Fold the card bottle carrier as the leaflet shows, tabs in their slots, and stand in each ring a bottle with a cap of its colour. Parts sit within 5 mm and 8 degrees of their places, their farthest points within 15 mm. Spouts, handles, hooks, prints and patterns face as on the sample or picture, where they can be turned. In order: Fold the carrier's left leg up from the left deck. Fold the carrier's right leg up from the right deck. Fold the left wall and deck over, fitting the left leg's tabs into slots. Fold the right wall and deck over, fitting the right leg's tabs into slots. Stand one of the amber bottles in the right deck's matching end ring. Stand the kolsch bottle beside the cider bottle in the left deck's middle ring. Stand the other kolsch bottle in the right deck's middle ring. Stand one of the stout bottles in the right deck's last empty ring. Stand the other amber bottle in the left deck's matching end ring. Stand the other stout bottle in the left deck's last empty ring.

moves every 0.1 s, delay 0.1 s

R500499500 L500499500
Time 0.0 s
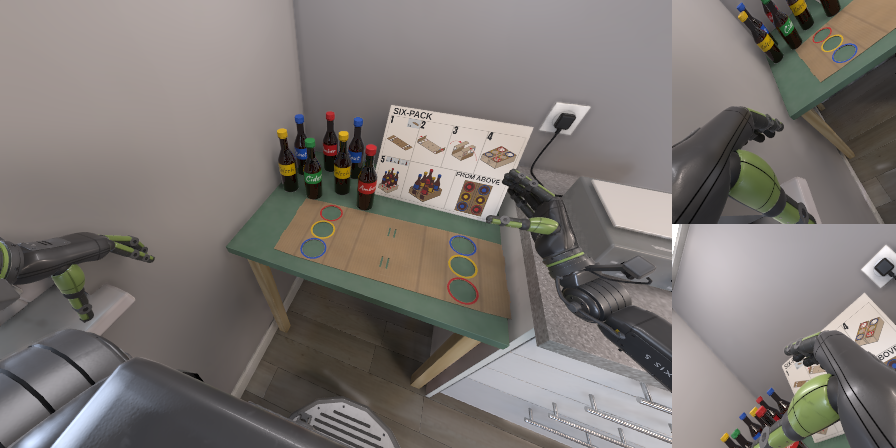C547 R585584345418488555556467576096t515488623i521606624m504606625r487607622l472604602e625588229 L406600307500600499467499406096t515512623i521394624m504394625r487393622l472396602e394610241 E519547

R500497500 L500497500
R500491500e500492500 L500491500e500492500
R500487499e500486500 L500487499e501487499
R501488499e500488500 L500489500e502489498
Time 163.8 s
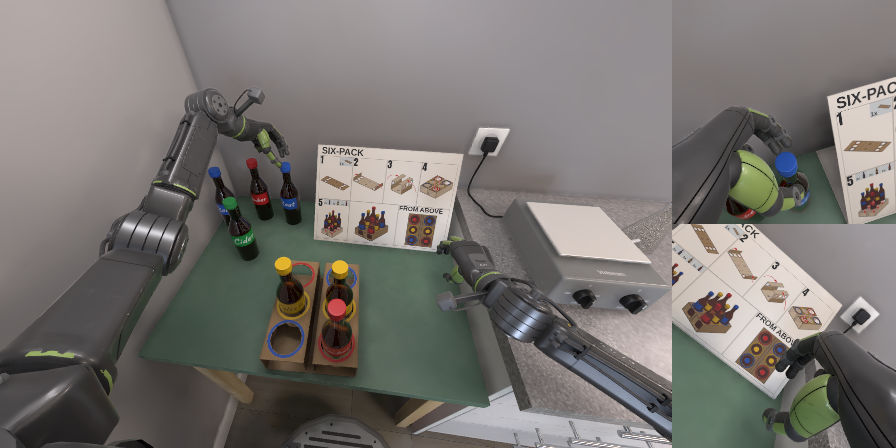C545 R568626341500588547500453588044t515517624i524576625m506576625r490540566l478539560e622596242 L463594410544590495491499400044t515482625i524424625m506423625r490460566l478461560e427578317 E506545

L496501508
hold
L499499499
hold
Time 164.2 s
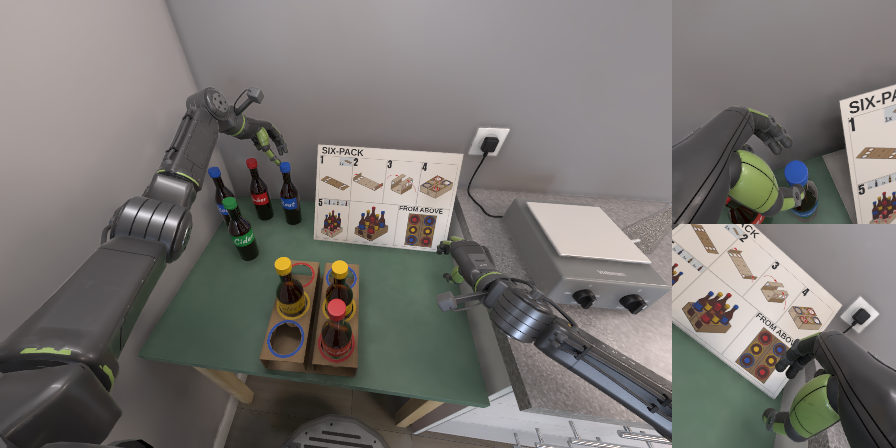C545 R568626341500588547500453588044t515517624i524576625m506576625r490540566l478539560e622596242 L461595414544590496491500400044t515482625i524424625m506424625r490460566l478461560e430573319 E506545

hold
L501505498
L502513497t500499500
L502520497t501494499i500503500m500502500r500500499
L503523498t500495500i500505500m500504500r500501500
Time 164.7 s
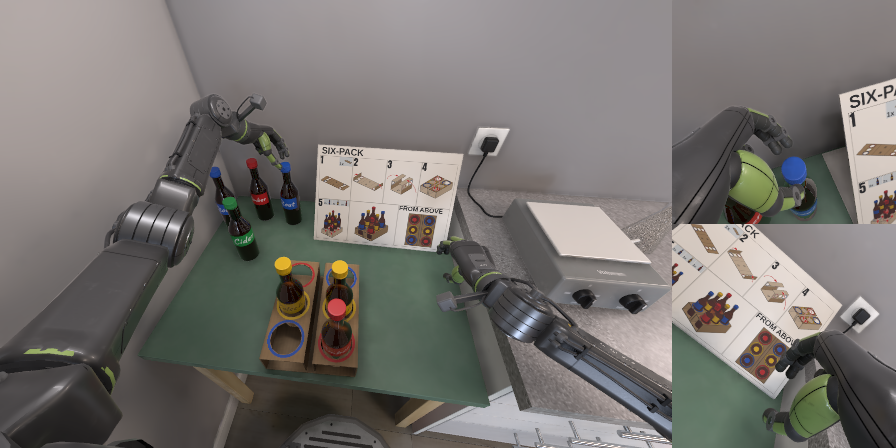C545 R568626341500588547500453588044t515517624i524576625m506576625r490540566l478539560e622596242 L462599414544590496491500400043t515482624i524424625m506424625r490460566l478461560e430575319 E506545

L503522499t500496500i500505500m500505500r500501500
L502517499t500497500i500505500m500505500r500500501
L501508498t500496500i500505500m500505500r500499500
Li500505500m500505500
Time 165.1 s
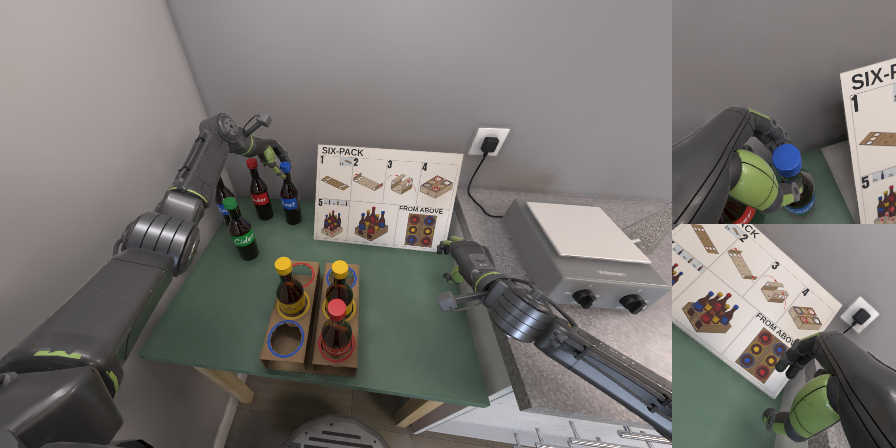C545 R568626341500588547500453588044t515517624i524576625m506576625r490540566l478539560e622596242 L463608414544590496491500400031t515476624i524430625m506429625r490460566l478461560e431579317 E506545

Lt500496500i500505500m501505500
Lt500496500i500505500m501505500
Lt500496500i500505500m500505500
Lt500500499i500501500m500501500
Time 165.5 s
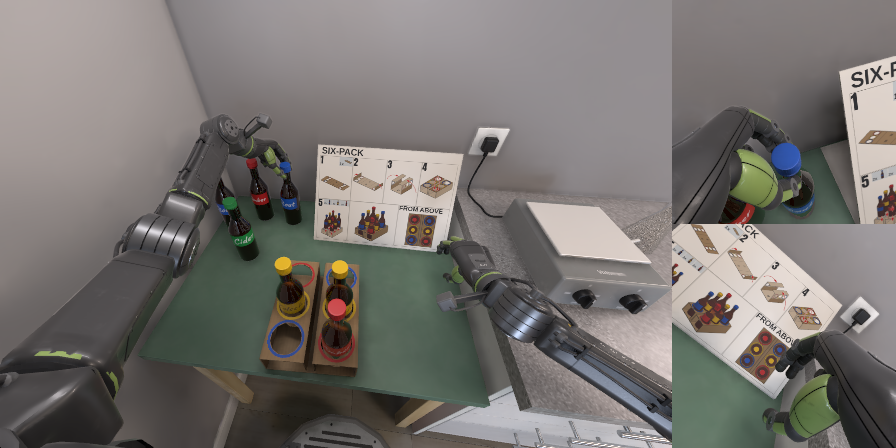C545 R568626341500588547500453588044t515517624i524576625m506576625r490540566l478539560e622596242 L463608414544590496491500400022t515472624i524436626m507435625r490459566l478461560e431580317 E506545

Lt501492498i499503499m500503499r500500499l500500499
Lt501484496i498507498m500506497r500500497l501500497
Lt502480494i498509497m499509496
Li499510497r500500497l501499497
Lt502481494i499511496m499510496r500500497l501499497
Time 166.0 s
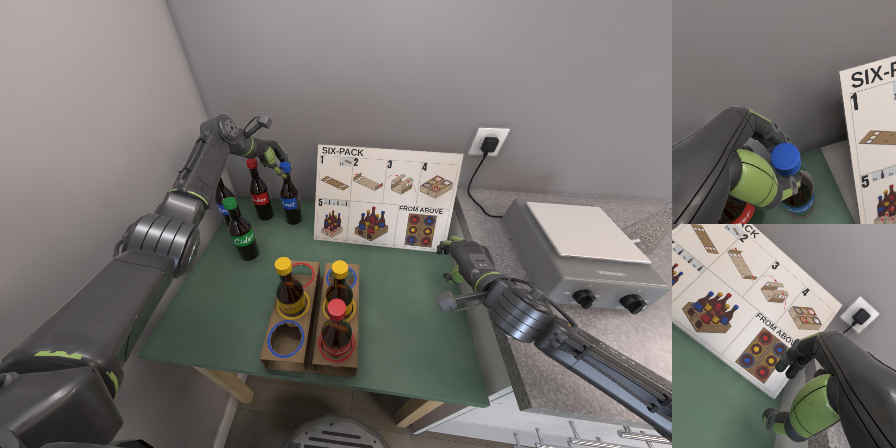C545 R568626341500588547500453588044t515517624i524576625m506576625r490540566l478539560e622596242 L463608414544590496491500400019t515470624i523437626m506436625r490460564l479461557e431580317 E506545

hold
Li498511497m500510496r500500497l500500498
hold
Lr500499497l500500498
hold
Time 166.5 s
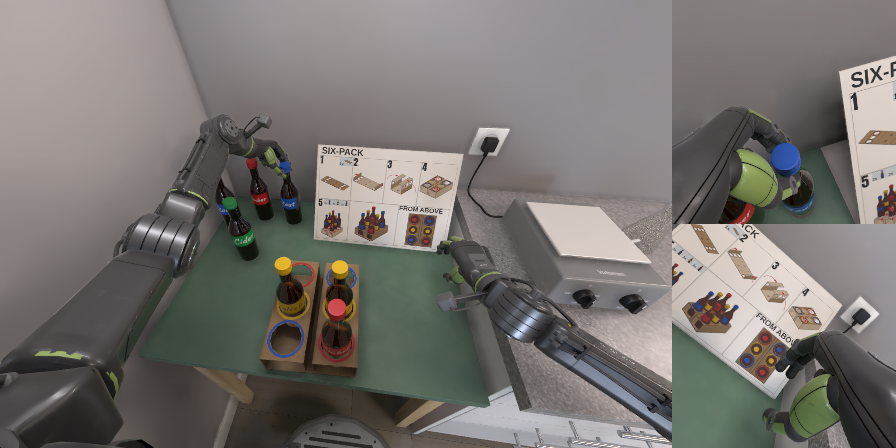C545 R568626341500588547500453588044t515517624i524576625m506576625r490540566l478539560e622596242 L463608414544590496491500400018t515470624i524437626m506436625r490459559l479460553e430580317 E506545

hold
L499495498r500499498l500499499
L499490498
L500482498
L500472498r499499499l500499499
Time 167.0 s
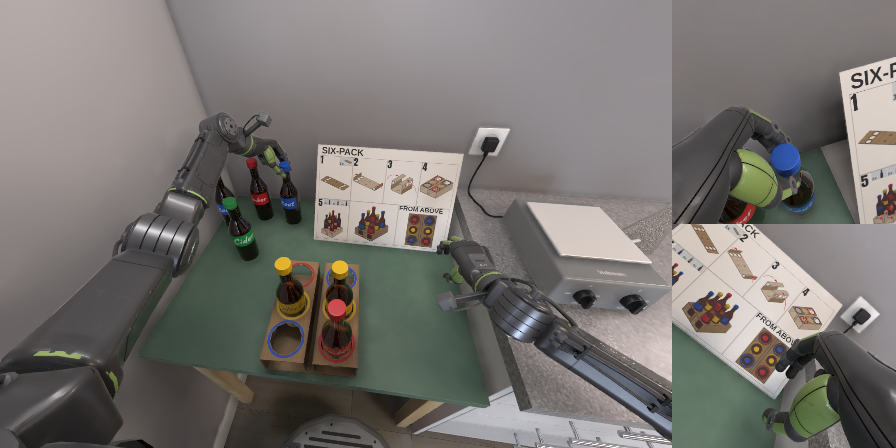C545 R568626341500588547500453588044t515517624i524576625m506576625r490540566l478539560e622596242 L463606413544590496491500400018t515470624i524437626m506436625r490458556l478459552e430580317 E506545

L499463498
L500458497
L503462492500499500500
L506470485500498500500
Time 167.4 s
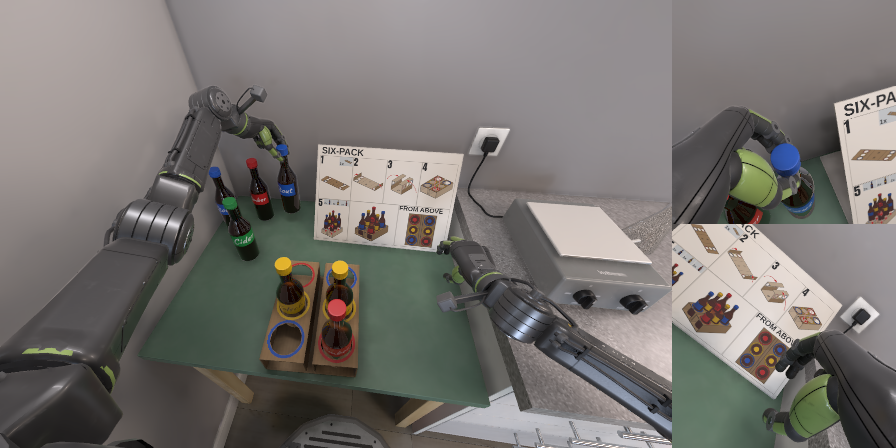C545 R568626341500588547500453588044t515517624i524576625m506576625r490540566l478539560e622596242 L464592413544590496491500400018t514470624i524438626m506436625r490457556l478458551e430574319 E506545

L511482474500496500500
L517491464500495500500
L520496458500494500500
L521496456499494500500
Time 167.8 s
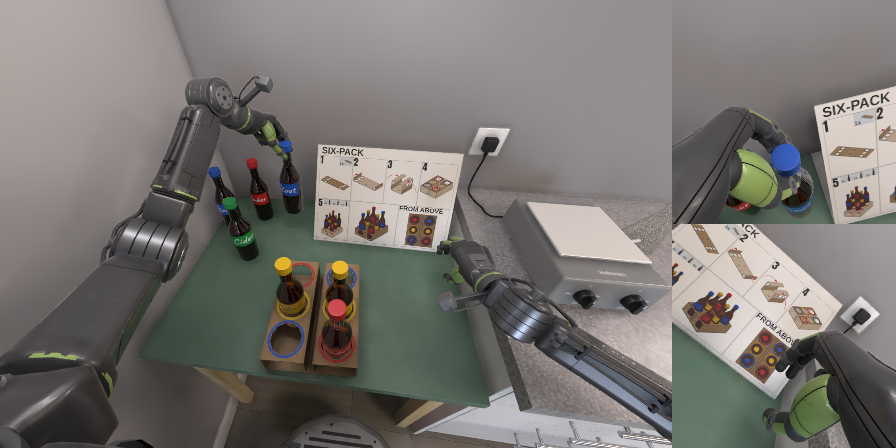C545 R568626341500588547500453588044t515517624i524576625m506576625r490540566l478539560e622596241 L469586401543590500498501400018t514470624i524438626m506436625r490457556l478458551e426581316 E506545

L521497457499494500500
L521498458500494500500e495517490
L521498457500494499500
L520498457499494499500
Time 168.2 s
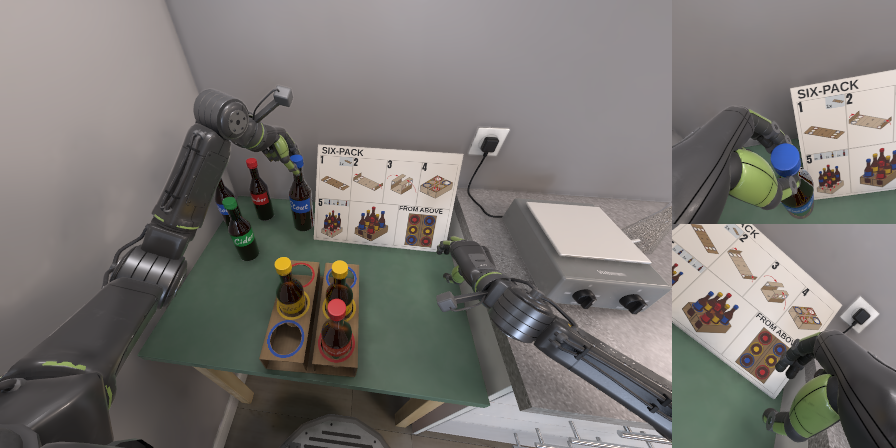C545 R568626341500588547500453588044t515517624i524576625m506576625r490540566l478539560e622596242 L479586382543590504508501400018t514470624i524438626m506436625r490457556l478458551e423591310 E506545

L521498458499494500500
L522498458499494500500
L524498459500494500500
L525497460500494500500
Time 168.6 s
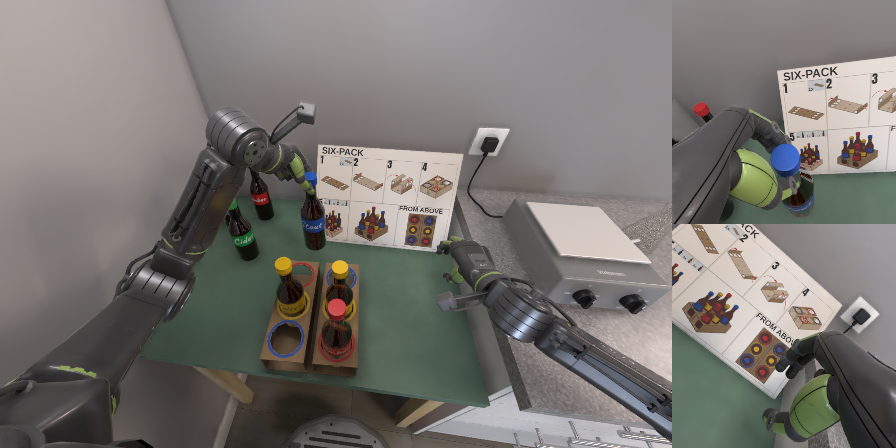C545 R568626341500588547500453588044t515517624i524576625m506576625r490540566l478539560e622596242 L489586362543590509519501402018t514470624i524438626m506436625r490457556l478458551e426598308 E506545

L527497461499494500500e512495507
L528497464499495500500e506484511
L524497470499495500500e505480513
L520498475500496500500e506480512
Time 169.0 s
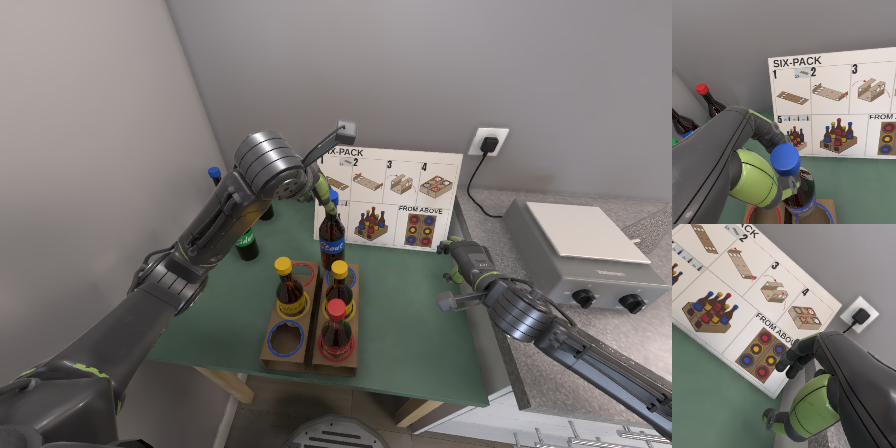C545 R568626342500588547500453588044t515517624i524576625m506576625r490540566l478539560e622596242 L500586348542590512527500404018t514470624i524438626m506436625r490457556l478458551e430596310 E506545

L514498482500497500500e503482510
L508497489e500484508
L502497494e499491504
L499497498e499497501
